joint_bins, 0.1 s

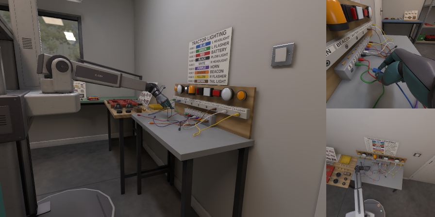R joints -14 80 205 -53 -81 147, 788 2 869, 56 -25 -79, -36 -93 3, 0, tips 17 41 121, 16 63 122, 7 32 70, -8 29 64, -17 31 56. Torso joints 633. Base. Camera 20 -1008 1074, 56 81 -17, 83 -56 2

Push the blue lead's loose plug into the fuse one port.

133 125 133 128 142 122 0 129 130 127 129 126 127 128 128 128 128 128 128 128 128 128 128 128 128 128
